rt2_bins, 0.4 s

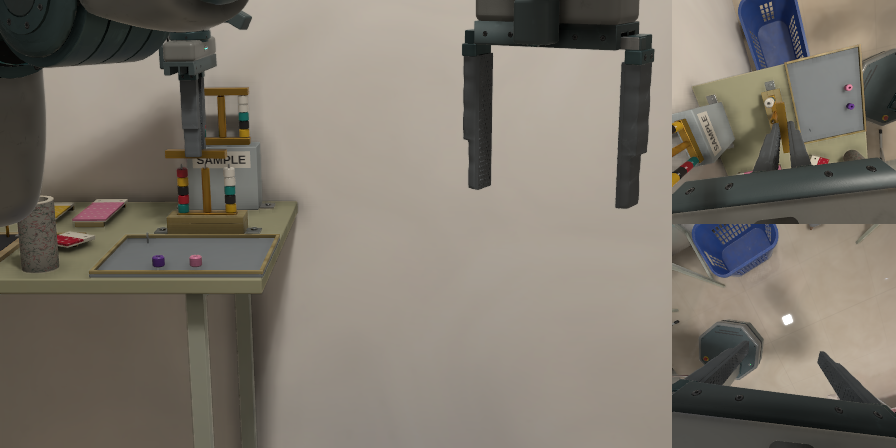R 389 -459 1037, 0 0 -100, 0 -100 0, 128. L 747 317 939, -1 -1 -100, -88 -48 1, 15. Camera -477 -885 1244, 77 59 -25, 60 -80 -2

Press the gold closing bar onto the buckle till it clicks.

0 128 128 128 128 128 128 0 137 130 128 127 128 136 240
